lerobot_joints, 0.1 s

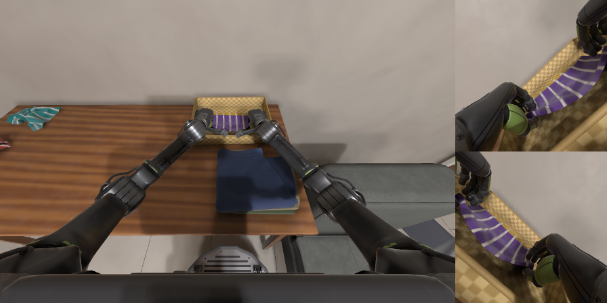R joints 42 16 -44 70 -2 -39 40, 694 -114 807, 47 0 -88, 87 16 46, 17, tips 15 31 124, 21 63 125, 4 63 125, -13 63 122, -27 65 109. L joints 45 14 -49 68 -5 -41 47, 697 87 810, 47 0 -88, -87 14 -46, 17, tips 15 -31 124, 21 -63 125, 4 -63 125, -13 -63 122, -28 -65 109. Torso joints 392. Base. Head 0 52. Camera 99 0 1353, 61 0 -79, 0 -100 0
{"right_j1.pos": 42.0, "right_j2.pos": 15.9, "right_j3.pos": -44.1, "right_j4.pos": 69.8, "right_j5.pos": -1.8, "right_j6.pos": -38.8, "right_j7.pos": 39.8, "right_grip.pos": 18, "right_thumb_x.pos": 14.9, "right_thumb_y.pos": 30.9, "right_thumb_z.pos": 124.3, "right_index_x.pos": 21.1, "right_index_y.pos": 63.2, "right_index_z.pos": 125.3, "right_middle_x.pos": 4.3, "right_middle_y.pos": 63.1, "right_middle_z.pos": 125.1, "right_ring_x.pos": -12.9, "right_ring_y.pos": 63.1, "right_ring_z.pos": 121.9, "right_little_x.pos": -27.3, "right_little_y.pos": 65.2, "right_little_z.pos": 109.3, "left_j1.pos": 44.8, "left_j2.pos": 13.5, "left_j3.pos": -49.0, "left_j4.pos": 67.6, "left_j5.pos": -5.3, "left_j6.pos": -40.9, "left_j7.pos": 47.1, "left_grip.pos": 18, "left_thumb_x.pos": 15.1, "left_thumb_y.pos": -30.6, "left_thumb_z.pos": 124.0, "left_index_x.pos": 21.2, "left_index_y.pos": -62.7, "left_index_z.pos": 124.9, "left_middle_x.pos": 3.8, "left_middle_y.pos": -63.3, "left_middle_z.pos": 125.3, "left_ring_x.pos": -12.6, "left_ring_y.pos": -63.1, "left_ring_z.pos": 121.6, "left_little_x.pos": -27.9, "left_little_y.pos": -64.8, "left_little_z.pos": 109.0, "t1.pos": 391.5, "forward.pos": 0.0, "left.pos": 0.0, "turn_left.pos": 0.0, "pan.pos": 0.0, "tilt.pos": 51.9}

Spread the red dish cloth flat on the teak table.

{"right_j1.pos": 41.9, "right_j2.pos": 16.0, "right_j3.pos": -44.1, "right_j4.pos": 70.3, "right_j5.pos": -1.7, "right_j6.pos": -39.1, "right_j7.pos": 39.8, "right_grip.pos": 18, "right_thumb_x.pos": 14.8, "right_thumb_y.pos": 31.1, "right_thumb_z.pos": 124.3, "right_index_x.pos": 21.1, "right_index_y.pos": 63.2, "right_index_z.pos": 125.3, "right_middle_x.pos": 4.2, "right_middle_y.pos": 63.0, "right_middle_z.pos": 125.2, "right_ring_x.pos": -12.9, "right_ring_y.pos": 63.2, "right_ring_z.pos": 121.8, "right_little_x.pos": -27.0, "right_little_y.pos": 64.9, "right_little_z.pos": 109.2, "left_j1.pos": 44.8, "left_j2.pos": 13.7, "left_j3.pos": -49.0, "left_j4.pos": 68.2, "left_j5.pos": -5.2, "left_j6.pos": -41.3, "left_j7.pos": 47.0, "left_grip.pos": 18, "left_thumb_x.pos": 14.7, "left_thumb_y.pos": -30.3, "left_thumb_z.pos": 124.6, "left_index_x.pos": 21.3, "left_index_y.pos": -62.7, "left_index_z.pos": 125.0, "left_middle_x.pos": 3.8, "left_middle_y.pos": -63.2, "left_middle_z.pos": 125.4, "left_ring_x.pos": -12.6, "left_ring_y.pos": -62.4, "left_ring_z.pos": 121.6, "left_little_x.pos": -27.9, "left_little_y.pos": -64.8, "left_little_z.pos": 109.0, "t1.pos": 391.5, "forward.pos": 0.0, "left.pos": -0.1, "turn_left.pos": 0.0, "pan.pos": 0.1, "tilt.pos": 51.8}
